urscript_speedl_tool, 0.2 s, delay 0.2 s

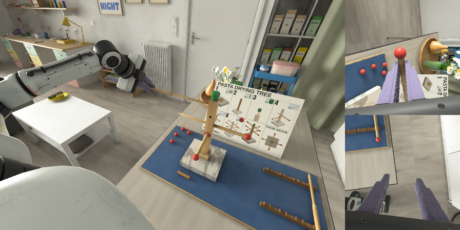R 434 282 -65, 17 97 17, 71 0 -71, 54. L -95 300 613, 34 71 62, 34 -71 62, 12. Base. Head 45 36. Camera 625, 0 59 81, 100 0 0

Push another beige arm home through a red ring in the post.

speedl(in_tool([0.000, 0.000, 0.000, 0.00, 0.00, 0.00]), a=5) # right
rq_move(147) # right
speedl(in_tool([-0.023, 0.004, 0.001, 0.00, 0.00, 0.00]), a=5) # left
rq_move(255) # left
set_base([0.000, 0.000, 0.00])
set_head([0.00, 0.00])
